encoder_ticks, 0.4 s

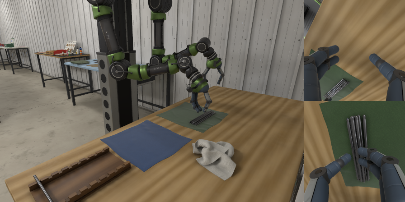R joints -31 7 96 -30 -60 -140, 556 -7 921, 19 0 -98, -98 6 -19, 12, tips 0 -15 146, 12 15 147, -12 15 147. L joints 7 -7 125 -18 -81 -155, 450 298 983, 0 0 -100, 82 57 0, 60, tips 0 39 146, 12 -38 147, -12 -38 147. Torso joints 718. Base. Camera 980 -808 1279, -65 68 -34, 73 69 -1
1695,2123,3136,1706,1363,451,12,0,-15,146,12,15,147,-12,15,147,2123,1965,3465,1843,1127,289,60,0,39,146,12,-38,147,-12,-38,147,718,0,0,2048

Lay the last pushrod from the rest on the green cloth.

1815,2168,3153,1776,1200,413,13,0,-15,146,12,15,146,-12,14,147,2123,1964,3467,1843,1127,289,60,0,39,146,12,-38,147,-12,-38,147,718,0,0,2048
